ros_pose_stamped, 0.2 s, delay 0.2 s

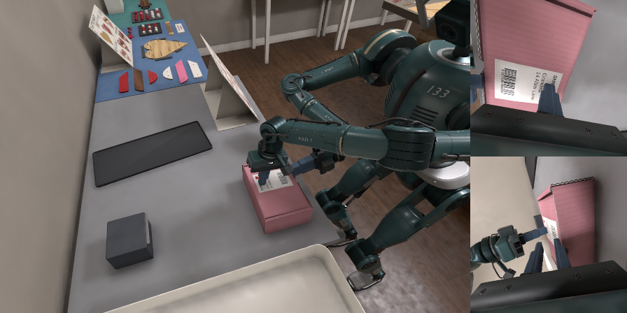R 438 -16 101, 96 0 -28, -28 -1 -96, 22. L 551 -13 88, 14 -1 -99, 99 2 14, 0. Base. Camera 742 499 756, -15 -69 -71, -96 26 -5
right_pose: {position: {x: 0.4381, y: -0.0159, z: 0.1013}, orientation: {x: -0.568, y: 0.562, z: -0.428, w: 0.423}}
right_gripper: {position: 0.0221}
left_pose: {position: {x: 0.5510, y: -0.0131, z: 0.0882}, orientation: {x: 0.698, y: 0.712, z: 0.045, w: 0.054}}
left_gripper: {position: 0.0000}
base: {forward: 0.0000, left: 0.0000, turn_left: 0.000}

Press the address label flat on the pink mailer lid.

right_pose: {position: {x: 0.4460, y: -0.0684, z: 0.1273}, orientation: {x: -0.636, y: 0.628, z: -0.320, w: 0.315}}
right_gripper: {position: 0.0301}
left_pose: {position: {x: 0.5505, y: -0.0121, z: 0.0902}, orientation: {x: 0.698, y: 0.712, z: 0.045, w: 0.053}}
left_gripper: {position: 0.0002}
base: {forward: 0.0003, left: 0.0001, turn_left: 0.000}
